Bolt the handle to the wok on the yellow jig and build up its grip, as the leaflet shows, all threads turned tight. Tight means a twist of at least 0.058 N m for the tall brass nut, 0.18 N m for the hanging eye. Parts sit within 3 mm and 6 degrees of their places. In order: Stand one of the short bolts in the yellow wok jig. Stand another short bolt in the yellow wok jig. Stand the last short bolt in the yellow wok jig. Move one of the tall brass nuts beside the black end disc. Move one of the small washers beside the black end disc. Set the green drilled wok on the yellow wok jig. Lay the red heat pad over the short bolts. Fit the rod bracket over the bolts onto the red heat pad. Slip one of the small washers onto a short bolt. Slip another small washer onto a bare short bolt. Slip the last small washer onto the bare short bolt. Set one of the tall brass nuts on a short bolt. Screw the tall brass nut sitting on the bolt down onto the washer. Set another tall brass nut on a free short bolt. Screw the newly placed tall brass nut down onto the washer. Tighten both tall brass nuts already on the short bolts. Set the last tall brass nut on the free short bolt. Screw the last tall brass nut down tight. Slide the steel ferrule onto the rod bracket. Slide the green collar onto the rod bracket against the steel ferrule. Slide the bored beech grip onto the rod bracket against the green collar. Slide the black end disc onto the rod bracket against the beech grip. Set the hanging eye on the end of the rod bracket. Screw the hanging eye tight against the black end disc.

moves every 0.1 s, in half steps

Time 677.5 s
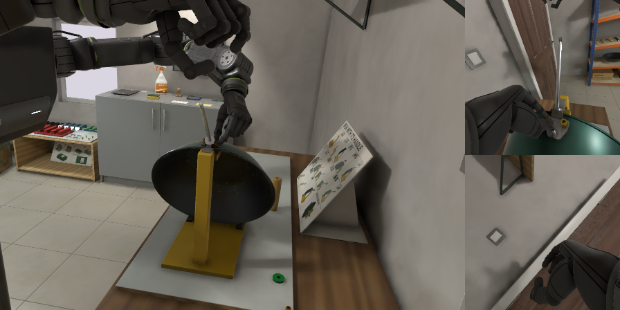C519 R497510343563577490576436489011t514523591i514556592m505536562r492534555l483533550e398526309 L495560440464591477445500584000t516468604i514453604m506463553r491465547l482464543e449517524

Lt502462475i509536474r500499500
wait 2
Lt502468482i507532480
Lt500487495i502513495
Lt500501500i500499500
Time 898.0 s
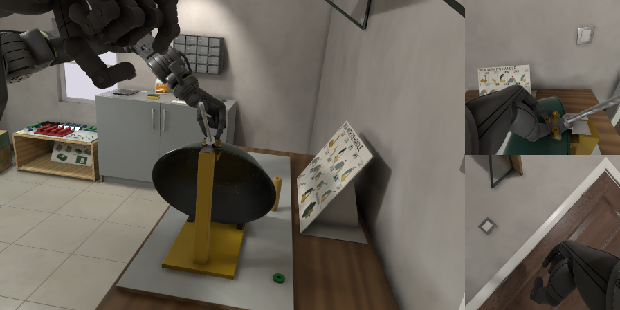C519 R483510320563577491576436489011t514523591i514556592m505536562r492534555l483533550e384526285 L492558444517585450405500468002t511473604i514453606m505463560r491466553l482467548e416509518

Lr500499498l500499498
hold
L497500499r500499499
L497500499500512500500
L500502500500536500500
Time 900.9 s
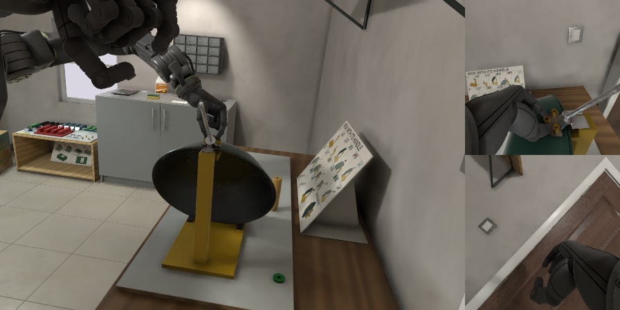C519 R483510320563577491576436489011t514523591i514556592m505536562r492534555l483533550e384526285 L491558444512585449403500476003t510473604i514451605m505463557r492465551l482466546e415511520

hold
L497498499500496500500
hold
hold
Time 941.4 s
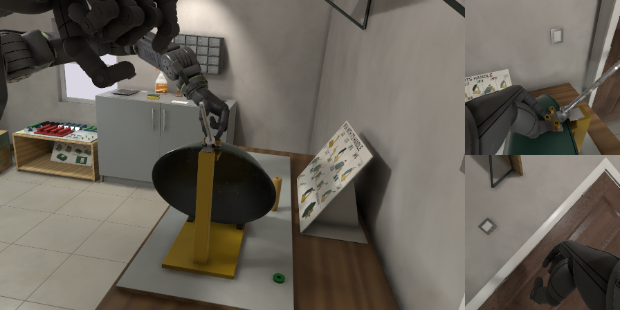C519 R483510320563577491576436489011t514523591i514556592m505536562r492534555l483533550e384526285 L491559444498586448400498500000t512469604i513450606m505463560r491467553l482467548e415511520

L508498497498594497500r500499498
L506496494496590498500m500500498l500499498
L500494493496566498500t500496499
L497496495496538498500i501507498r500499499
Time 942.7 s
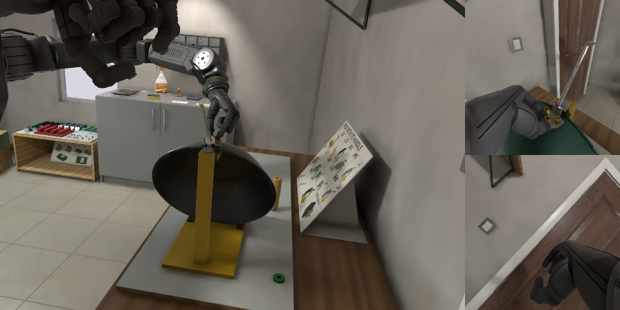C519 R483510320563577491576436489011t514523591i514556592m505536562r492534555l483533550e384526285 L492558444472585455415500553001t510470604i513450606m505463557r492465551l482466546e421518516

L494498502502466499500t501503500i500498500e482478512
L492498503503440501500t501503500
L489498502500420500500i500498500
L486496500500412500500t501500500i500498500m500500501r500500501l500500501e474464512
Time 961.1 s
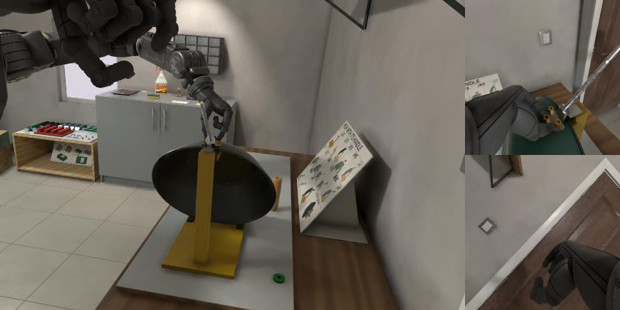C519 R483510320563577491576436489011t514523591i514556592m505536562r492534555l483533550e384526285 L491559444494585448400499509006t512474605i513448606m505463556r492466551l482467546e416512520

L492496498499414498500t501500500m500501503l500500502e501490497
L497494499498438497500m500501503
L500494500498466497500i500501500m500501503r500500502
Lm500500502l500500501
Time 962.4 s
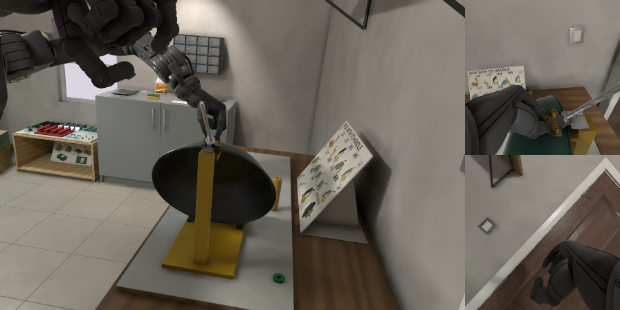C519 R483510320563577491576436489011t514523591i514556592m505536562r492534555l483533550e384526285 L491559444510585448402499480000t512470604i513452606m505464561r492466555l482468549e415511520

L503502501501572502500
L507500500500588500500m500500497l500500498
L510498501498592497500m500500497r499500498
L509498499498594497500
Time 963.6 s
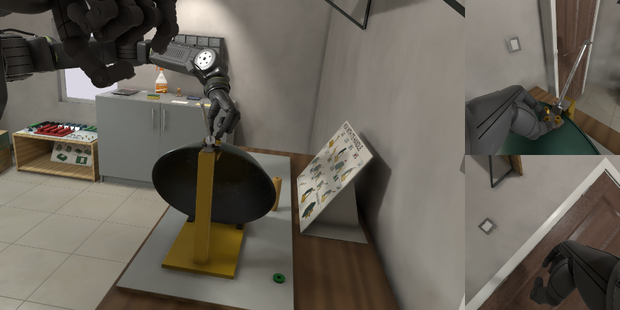C519 R483510320563577491576436489011t514523591i514556592m505536562r492534555l483533550e384526285 L492559443471585456417500555001t512471604i513453606m505462555r492465549l482466545e422519515

L498498501500496500500t500498500i500502500
L497496502500494500500t500501500i500499500e500494500
L497496502500490500500i500499500e495490503
L495498503500466500500t500502499i500498499e480476513
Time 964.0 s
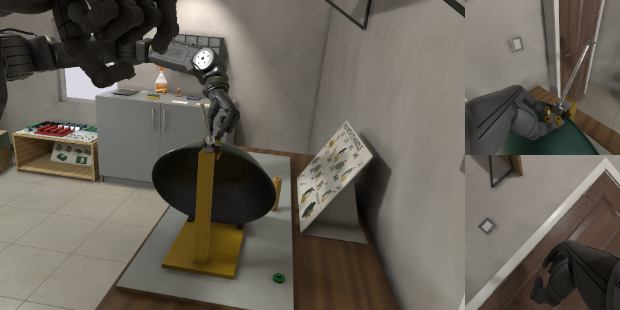C519 R483510320563577491576436489011t514523591i514556592m505536562r492534555l483533550e384526285 L492559444473585455414500551003t512473605i513451606m505462554r492465549l482466545e421518516

L492500503500440500500t500502500i500498500
L489498502500420500500t500502500i499497500
L486496500500414500500i499497500m500500501r500500501l500500501e471468517
L486496497497410499500t500499500m500500502r500501502l500501502
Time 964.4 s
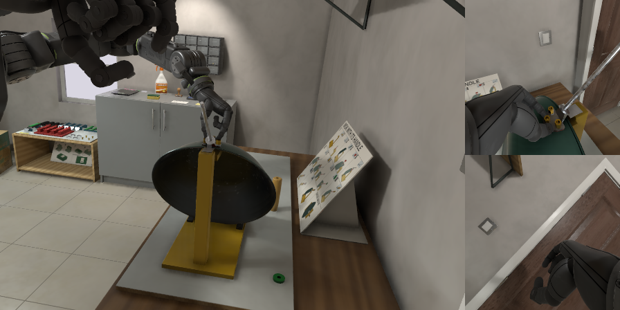C519 R483510320563577491576436489011t514523591i514556592m505536562r492534555l483533550e385527285 L491559444494586449400499509006t512475604i513448606m506462555r492465550l482466545e415512519

L492496498499414498500
L497494499498436497500m500500502l500501502
Lm500500502r500500502
hold
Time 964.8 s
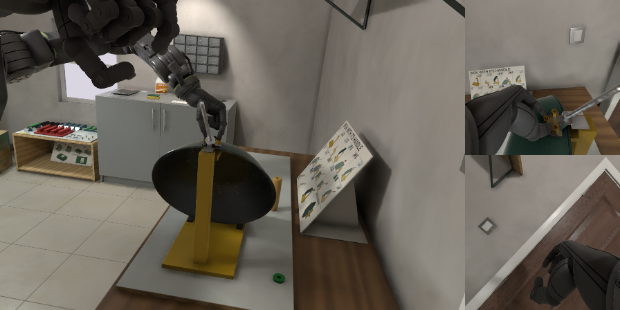C519 R483510320563577491576436489011t514523591i514556592m505536562r492534555l483533550e385526285 L491558444513585449403500476006t511473604i513448606m506462557r492466552l482467548e415511519

Lt502500500
Lm500501501
Lt502500500
L497500499t502495500i501507499m500501504r500500503l500500502
Lt501495500
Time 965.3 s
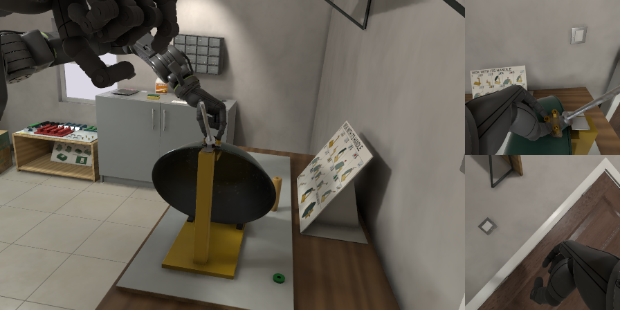C519 R483510320563577491576436489011t514523591i514556592m505536562r492534555l483533550e385526285 L491558444513585449403500475004t512472604i513449606m506464559r492466554l482467548e415511519

L497502499i501507500
Lt501498499i501504499
L499502498500516500500t501494498i501508497m500500498r500500498l501500499
L502504499500546500500m500500497l501500498
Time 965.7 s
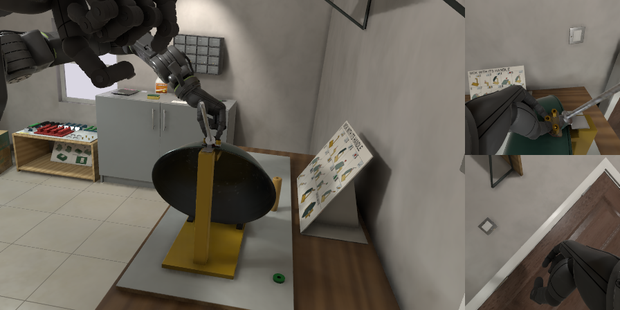C519 R483510320563577491576436489011t514523591i514556592m505536562r492534555l483533550e385526285 L491559444510585448402500480000t512471604i513451606m506464561r492466555l482467549e415511519

L504502499500574500500t501491498i501509497r500500497
L507500500500588500500m500500497l500500498
L509498499499592498500r500500498l500500498
L508498494499594498500
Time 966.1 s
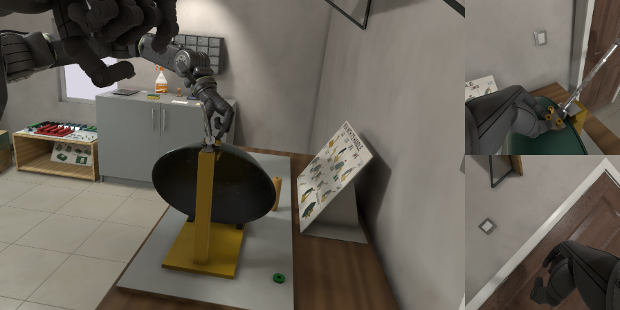C519 R483510321563577491576436489011t514523591i514556592m505536562r492534555l483533550e385526285 L492559444484586451404498528000t512469604i513452606m506464558r492466552l482467547e417513519

L504496492496580498500m500500498r499500498l500500498
L500496493496552498500
Lm500500498r500500498l500499499
L494498499497508499500
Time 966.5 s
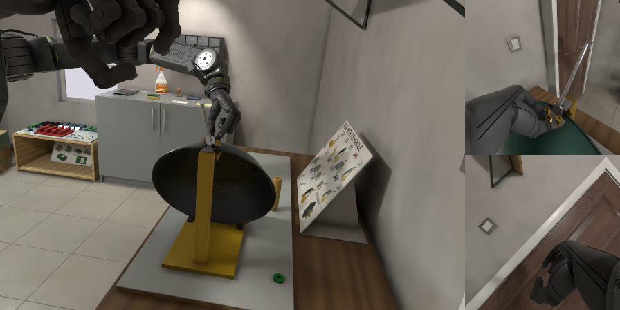C519 R484510320563577491576436489011t514523591i514556592m505536562r492534555l483533550e384526285 L492559444471585456416500555000t512470605i513453606m506463556r492466550l482467545e422518515

L494498499
hold
Lm500499499r500499499l500499499
Lt501494498i501506498
L496498498500498500500t500498499i500502499m499500500l500501500
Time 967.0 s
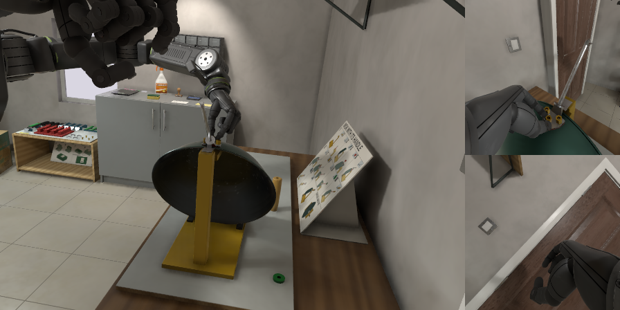C519 R483510320563577491576436489011t514523591i514556592m505536562r492534555l483533550e384526285 L492559444470585456417500555000t511469605i513453606m506463555r492465549l482465544e422519515

L494498499500496500500t500501500i500499500m500501501r500501501l500501501e499488498
L494496499500494500500t500501500i500499500e498492501
L496496501502490499500t501502500i500498500e495490503
L494496502502466499500t501503500i500498500
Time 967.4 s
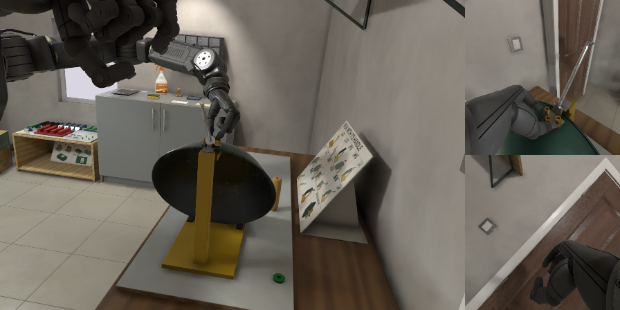C519 R483510320563577491576436489011t514523591i514556592m505536562r492534555l483533550e384526285 L492559444471585455415500553001t511471605i513451606m506464556r492466550l482466545e421517516

L492498503503440501500t501503500i500497500
L489498502500420500500
L487498499500412500500t500501500m500500502r500500502l500500501e471460514
L487498499497410499500t501500500m500501503l501501503e484474506
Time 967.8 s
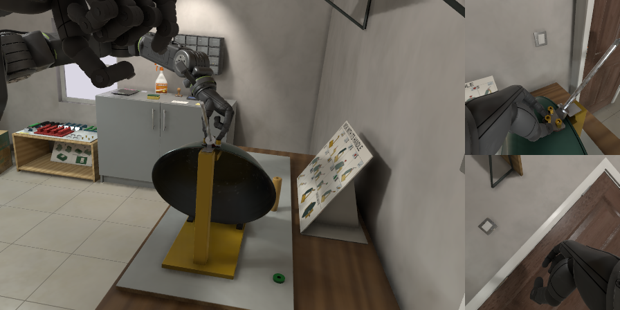C519 R483510320563577491576436489011t514523591i514556592m505536562r492534555l483533550e384526285 L491559444491586449401499516006t512474605i513448606m506464556r492466550l482466545e416512519

L492496498498414497500t501499500m500501503
L497494499498438497500m500501503r500500502l500500503
L500494500498466497500l500500501
Lm500500502r500500502l500500501
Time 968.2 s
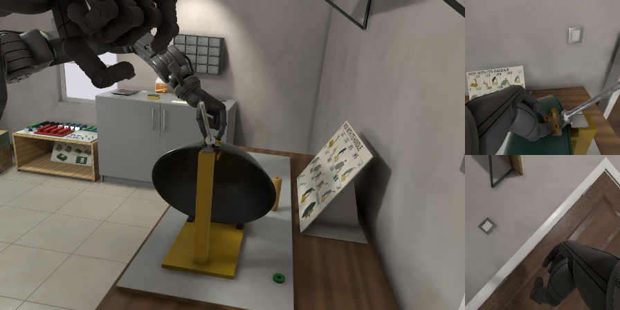C519 R483510320563577491576436489011t514523591i514556592m505536562r492534555l483533550e385526285 L491559444512585449403500477004t511473604i513448606m506465560r492466553l482467549e415510519

Lm500499501
L497500499500498500500t502500500
hold
Lm499499501
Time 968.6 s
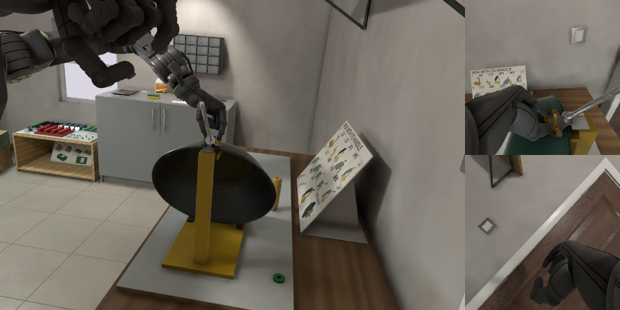C519 R483510320563577491576436489011t514523591i514556592m505536562r492534555l483533550e385526285 L491559444513585449403500475004t511473604i513448606m506464561r492466554l482467549e415510519

Lt503500500
Lt502495500i501507499r500500501l500500501
Lt501495500m500500501
L499500498i500506500
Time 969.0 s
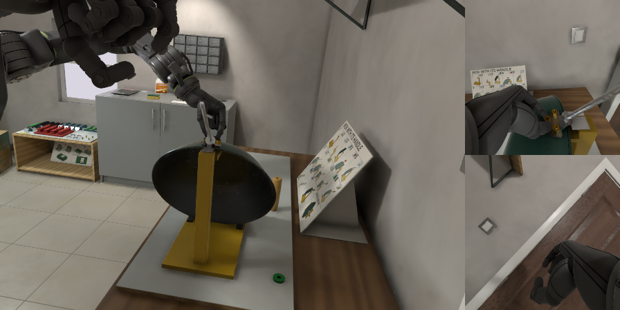C519 R483510320563577491576436489011t514523591i514556592m505536562r492534555l483533550e384526285 L491559444513585449403500475001t512471605i514451606m505463562r492466555l482467550e415510519

Lt501498499i500503499
L499502498500518500500t502494498i501507497m500500498r500500498l500500498
L500504500501546502500m500500497l501500498
L503502501501574502500t501492498i501508497r500500497
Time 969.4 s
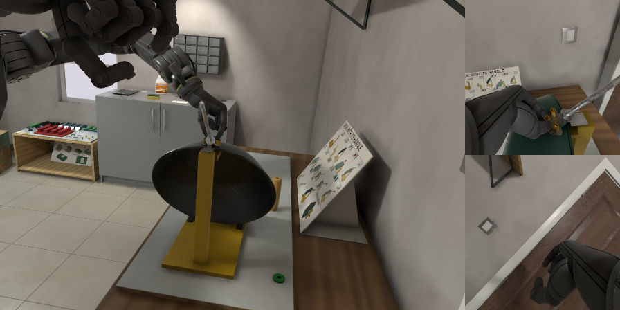C519 R483510320563577491576436489011t514523591i514556592m505536562r492534555l483533550e384526285 L491559443507585448401499485000t512470604i514452605m505463561r492466554l482467549e415510519

L507498500500588500500i501508498m500500497l501500498
L510498501498592497500t499493498r500500498
L509498496496594498500
L505498497496580498500m500500497r499500498l500500498
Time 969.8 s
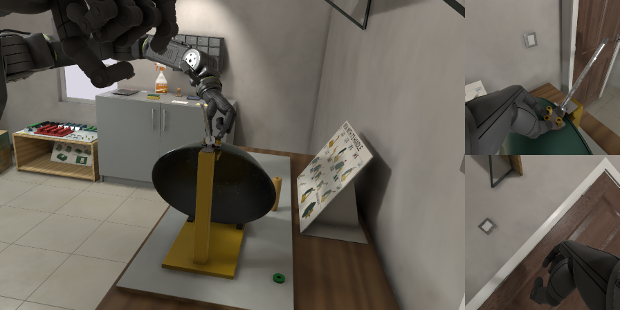C519 R483510320563577491576436489011t514523591i514556592m505536562r492534555l483533550e384526285 L492559444477585453409498541000t513470604i513452606m505463558r492466551l483467547e418515518

L499496496496552498500
hold
hold
Lt499495499i501506498r500499499l500499500
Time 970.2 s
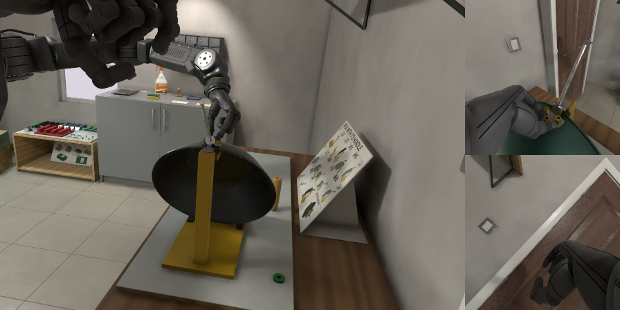C519 R483510320563577491576436489011t514523591i514556592m505536562r492534555l483533550e384526285 L492559443471585456417500555000t513470604i513452606m505463556r491467550l482467545e422518515

Lm500500501r500498500
hold
hold
L498500501500498500500t500495499i501504499
L498498501500496500500t500498500i500501500
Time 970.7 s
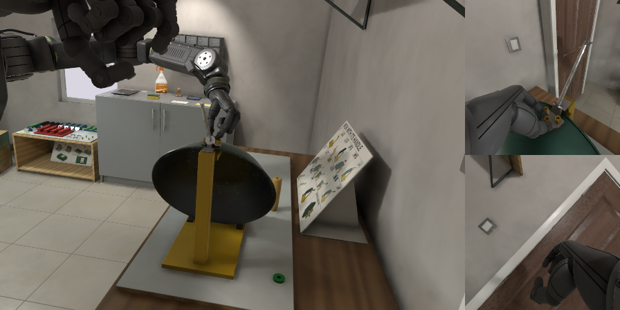C519 R483510320563577491576436489011t514523591i514556592m505536562r492534555l483533550e384526285 L492559443471585456417500555001t512471605i514452606m505463556r492465550l482466545e422518515

L497498502500494500500t500501500i500499500r500501500
L497496502500490500500i500499500
L494498502500466500500t500502500i500498500
L494498502500440500500t500503500i500498500
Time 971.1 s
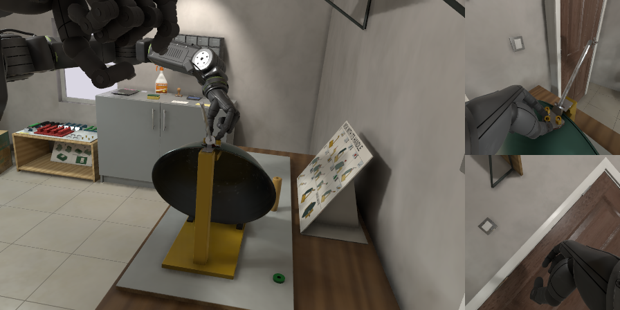C519 R483510320563577491576436489011t514523591i514556592m505536562r492534555l483533550e384526285 L492559444474585454413499549003t512472605i514450606m505463557r492466550l482466545e420517516

L489498502500420500500i499497500
L486498500500414500500t500501500m500500502r500500502l500500501
L486496497499410498500t500500499m500501503r500500503e484478508
L491496497498414497500m500501503r500500504l500500501e501490497
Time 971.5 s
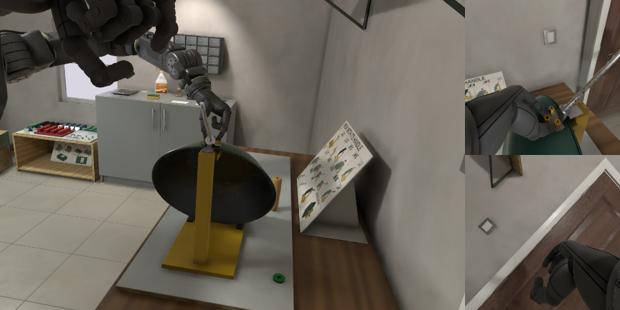C519 R483510320563577491576436489011t514523591i514556592m505536562r492534555l483533550e384526285 L491559444494586449400499509006t512474605i513448606m505463558r492466551l482466546e415511520

L497494499498436497500m500500502r500500502l500500501
Li500501499m500500502r500500501l500500501
Lt502499500l500500501
Lm500500501l500500501
